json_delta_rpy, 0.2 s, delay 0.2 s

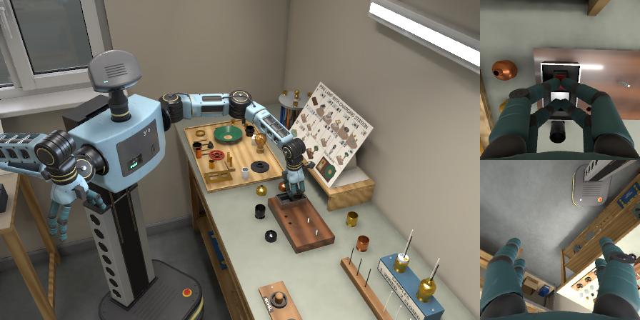R 268 -391 424, 0 0 -100, 0 100 0, 112, tips 19 -66 131, 19 66 131, -19 66 131, -19 -66 131. L 567 358 91, 6 7 -100, 78 -62 0, 0, tips 19 9 129, 19 -7 129, -19 -4 130, -19 7 130. Base. Camera 1021 -824 1175, -41 69 -59, 86 52 0

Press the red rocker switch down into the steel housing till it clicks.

{"left": {"position": {"x": 0.2, "y": 0.0, "z": 7.2}, "thumb": {"thumb_x": 0.3, "thumb_y": 3.6, "thumb_z": 1.0}, "index": {"index_x": 0.0, "index_y": -3.7, "index_z": 1.8}, "middle": {"middle_x": 0.0, "middle_y": -4.6, "middle_z": 2.3}, "ring": {"ring_x": 0.0, "ring_y": 5.0, "ring_z": 2.2}}}
